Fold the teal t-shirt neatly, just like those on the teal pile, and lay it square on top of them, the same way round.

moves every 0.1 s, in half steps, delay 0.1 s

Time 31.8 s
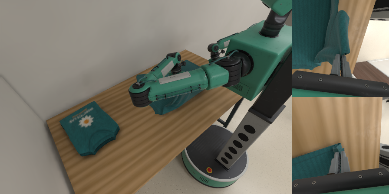C546 R643708518530587462555451432004e715638557 L547678435526590467557457429003e486623374

R502498498
hold
hold
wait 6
L498504502
R500500500498500498500 L495510508500500498500
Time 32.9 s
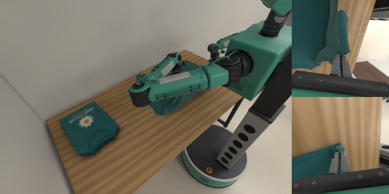C546 R643708518530587462555451432004e715638557 L547678435526591467557458429003e486623374

R498502502 L487520517496500496500
R496504504496500496500 L480528525494500496500e498510526
R494506506494500494500 L472538536494500494500e498512534
R495508508494500494500 L467546542492500495500
R496508506494500494500 L465550544492500493500
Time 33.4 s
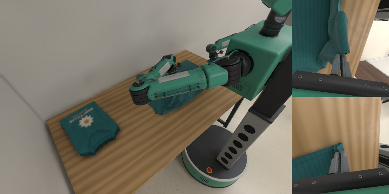C546 R642709519533585458553447434004e713639558 L542686442530588462555452431003e486625379

R496508506494500494500 L467550544492500493500
R494508506494500494500 L467550544492500495500
R495508508494500494500 L465550544492500495500
R495508508492500495500 L465550544492500495500
R494506506492500495500 L465548546492500493500
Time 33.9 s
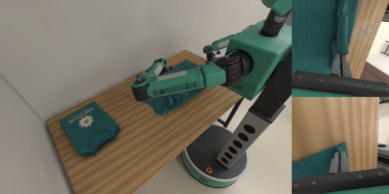C546 R640712521537580454550440437004e709641558 L532700454536582455551442436003e487633391

R494506506494500494500 L465548544492500493500
R494506506494500494500 L467548542492500495500e512520561
R494506506494500494500 L470542538494500496500
R496506506496500496500 L476532534494500496500
R498502504498500498500 L483522521
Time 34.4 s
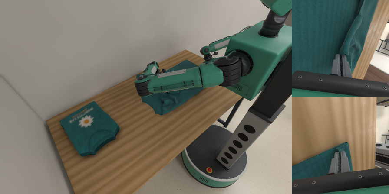C546 R638714524541575448547434441004e705644558 L523712465541576449547435441003e490639406

R500500500498500498500 L491514513498500498500
hold
L500500500
hold
hold
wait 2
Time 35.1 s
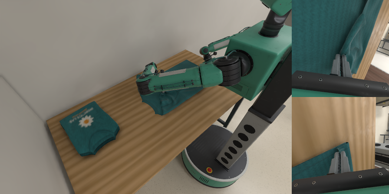C546 R638714524542574448546433442004e704644559 L521715468542574448546433442003e492641410

hold
R498500502 L496498504
R494500506 L493498508
R493498508 L491498511
R495496508500500500510 L493496508500500500510
R496496504 L496496504
R498496502500500500516 L498496502500500502516
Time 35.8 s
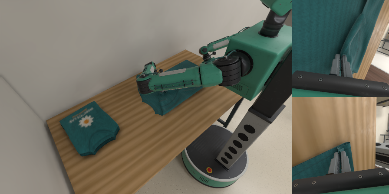C546 R637714526542574448546433442014e703645559 L519715470542574448546433442014e492641412

R500496500 L500494500
R500494502 L500494502
hold
L500498500
R500498498 L500498498
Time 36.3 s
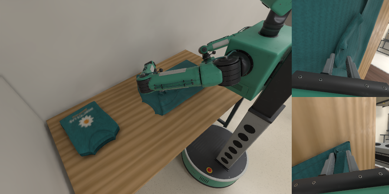C546 R636713527542574447546433442030e703644559 L519714471542574448547433442030e492641413

hold
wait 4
R500498500511500509510 L502496498510500507512
R498496500521500519520 L502496498521500517524
R498494500527500520500 L502494496527500520500
R498496502527500520528 L504498496527500520510
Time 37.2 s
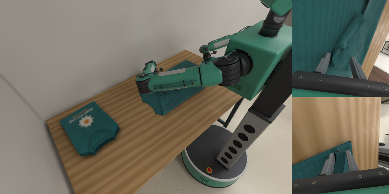C546 R636713527537580453550440437030e705643559 L519714471537580453550440438054e491639409

R498500504527500522500 L502502496527500520500
R498504504530500524522e530482496 L502506498529500522506
R498506502530500524500 L502508498532500524500
R496506502530500524500 L502510498530500524500
R494508504527500522500 L500510502527500522500e496492470
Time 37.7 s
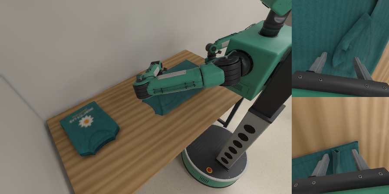C546 R635714528519595476559470425060e714639558 L519715471519595476560470426070e488636397

R491508511525500520500 L497510510527500518500
R487506517523500519500 L489508521525502516500
R481504523519500515500 L486504529519502515500
R476502530511500509500 L480500537511500509500
R472502536504500504500 L477500546
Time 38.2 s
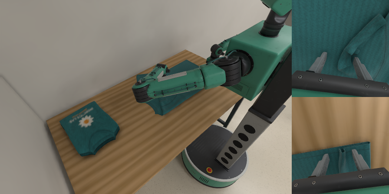C546 R632716532502600498562497422060e719638556 L517717474501600498562498422070e488636392

R470500536 L473500550
R472498536 L471500550
R470496538 L471498550
R468494540 L473496550
R465484542 L471488550e505494544
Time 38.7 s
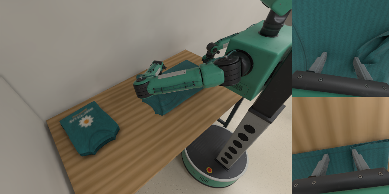C546 R624716542500600500562500422060e714639558 L510718487500600499562499422070e489637401

R461474547500500500495 L469480548502500500490e503486542
R457460549 L467462546e502484538
R457450551502500500495 L465446542500500502480
R457442549 L466432540
R463444544 L468432532
